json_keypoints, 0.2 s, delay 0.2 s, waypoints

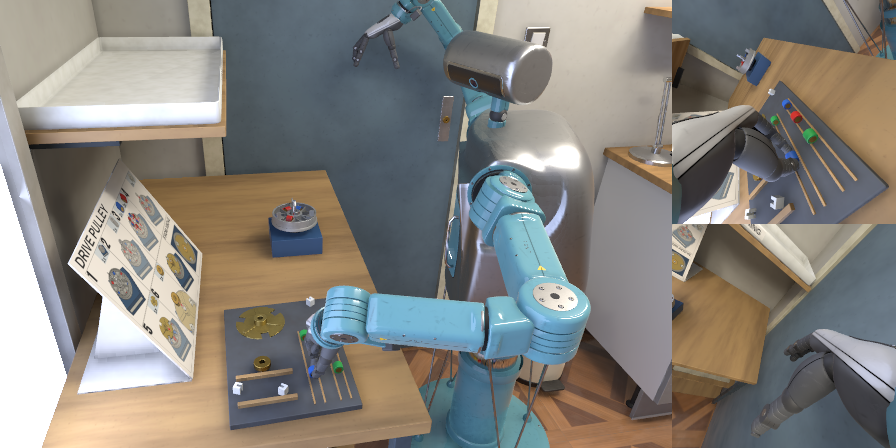R 418 -365 383, 0 0 -100, 100 0 0, 96, tips 15 -12 123, 21 106 124, 4 106 125. L 379 496 33, 19 8 -98, -41 91 0, 2, tips 15 -33 124, 16 -57 125, 6 -44 73. Base. Camera 215 1153 694, 17 -86 -48, -98 -21 2
{"right": {"points": [417.6, -365.5, 503.1, 359.6, -365.5, 383.2, 475.6, -365.5, 383.1], "thumb": [15.0, -12.0, 123.1], "index": [21.2, 105.6, 124.3], "middle": [4.0, 106.3, 125.3]}, "left": {"points": [355.8, 486.2, 150.4, 374.2, 506.6, 33.0, 383.5, 486.1, 33.1], "thumb": [15.2, -33.1, 124.2], "index": [15.9, -57.4, 125.2], "middle": [6.2, -43.6, 72.7]}, "base": [0.0, 0.0, 0.000]}

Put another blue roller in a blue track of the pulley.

{"right": {"points": [417.6, -365.6, 503.2, 359.5, -365.5, 383.2, 475.5, -365.6, 383.1]}, "left": {"points": [357.0, 484.7, 162.8, 375.9, 504.2, 45.5, 384.4, 485.6, 45.5], "thumb": [16.2, -47.1, 120.2], "index": [17.6, -46.1, 121.1], "middle": [6.1, -43.6, 69.7]}, "base": [-0.1, 0.6, 0.000]}
